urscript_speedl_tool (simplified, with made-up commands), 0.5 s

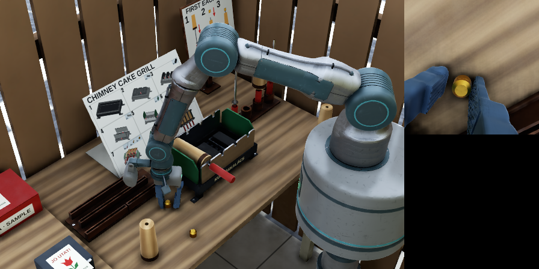R -125 1312 1202, 0 100 0, -100 0 7, 30. Base. Camera 1325, 0 65 76, 100 0 0

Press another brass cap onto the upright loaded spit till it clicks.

speedl(in_tool([0.000, 0.000, -0.037, 0.00, 0.00, 0.00]), a=5)
rq_move(254)
set_base([0.000, 0.000, 0.000])
